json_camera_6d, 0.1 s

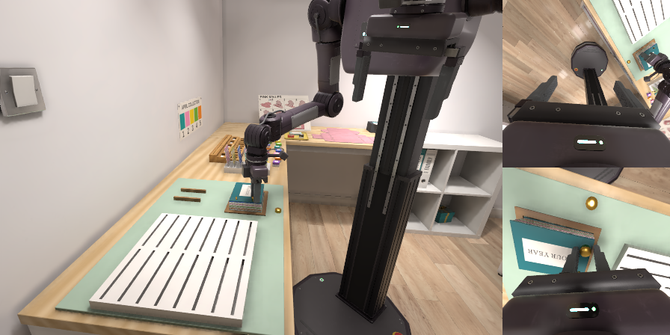R 14 97 856, -3 93 36, 22 36 -91, 28. L 227 -107 411, 3 86 52, -61 -39 69, 110. Base. Camera 465, 3 -93 -36
{"right": {"position": [0.014, 0.097, 0.856], "rotation": [0.975, -0.053, 0.217, 0.221, 0.359, -0.907], "gripper": 0.028}, "left": {"position": [0.227, -0.107, 0.411], "rotation": [-0.790, 0.338, -0.511, -0.612, -0.393, 0.687], "gripper": 0.110}, "base": [0.000, 0.000, 0.000]}

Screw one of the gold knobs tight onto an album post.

{"right": {"position": [0.013, 0.098, 0.856], "rotation": [0.757, -0.216, 0.617, 0.653, 0.290, -0.700], "gripper": 0.028}, "left": {"position": [0.227, -0.106, 0.411], "rotation": [-0.791, 0.338, -0.511, -0.612, -0.393, 0.687], "gripper": 0.110}, "base": [0.000, 0.000, 0.000]}
